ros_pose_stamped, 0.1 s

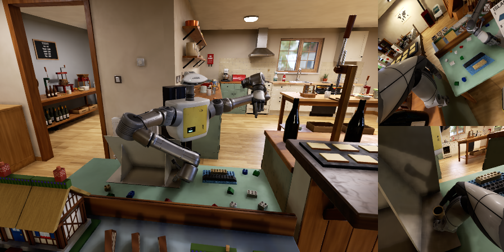R 335 -303 21, -68 -18 -71, -26 97 0, 28, tips 14 20 134, 16 81 136, 7 47 80, -11 43 71. L 462 199 340, 0 0 -100, -71 71 0, 34, tips 13 -16 134, 16 -85 135, 7 -47 80, -11 -44 71. Base. Camera 1141 -847 637, -75 58 -30, 61 79 0
right_pose: {position: {x: 0.3346, y: -0.3028, z: 0.0215}, orientation: {x: 0.120, y: -0.916, z: 0.050, w: 0.380}}
right_gripper: {position: 0.0278}
right_thumb: {thumb_x: 0.0135, thumb_y: 0.0198, thumb_z: 0.1338}
right_index: {index_x: 0.0163, index_y: 0.0807, index_z: 0.1355}
right_middle: {middle_x: 0.0068, middle_y: 0.0469, middle_z: 0.0800}
right_ring: {ring_x: -0.0107, ring_y: 0.0433, ring_z: 0.0713}
left_pose: {position: {x: 0.4615, y: 0.1993, z: 0.3402}, orientation: {x: 0.384, y: -0.923, z: 0.000, w: 0.001}}
left_gripper: {position: 0.0342}
left_thumb: {thumb_x: 0.0129, thumb_y: -0.0157, thumb_z: 0.1337}
left_index: {index_x: 0.0164, index_y: -0.0855, index_z: 0.1353}
left_middle: {middle_x: 0.0070, middle_y: -0.0469, middle_z: 0.0803}
left_ring: {ring_x: -0.0110, ring_y: -0.0438, ring_z: 0.0711}
base: {forward: 0.0000, left: 0.0000, turn_left: 0.000}

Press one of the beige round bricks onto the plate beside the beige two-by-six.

right_pose: {position: {x: 0.3347, y: -0.3028, z: 0.0215}, orientation: {x: 0.120, y: -0.916, z: 0.050, w: 0.380}}
right_gripper: {position: 0.0230}
right_thumb: {thumb_x: 0.0145, thumb_y: 0.0228, thumb_z: 0.1338}
right_index: {index_x: 0.0163, index_y: 0.0757, index_z: 0.1355}
right_middle: {middle_x: 0.0066, middle_y: 0.0472, middle_z: 0.0801}
right_ring: {ring_x: -0.0108, ring_y: 0.0433, ring_z: 0.0710}
left_pose: {position: {x: 0.4616, y: 0.1994, z: 0.3402}, orientation: {x: 0.384, y: -0.923, z: 0.000, w: 0.001}}
left_gripper: {position: 0.0340}
left_thumb: {thumb_x: 0.0130, thumb_y: -0.0155, thumb_z: 0.1337}
left_index: {index_x: 0.0164, index_y: -0.0856, index_z: 0.1353}
left_middle: {middle_x: 0.0069, middle_y: -0.0469, middle_z: 0.0804}
left_ring: {ring_x: -0.0111, ring_y: -0.0441, ring_z: 0.0704}
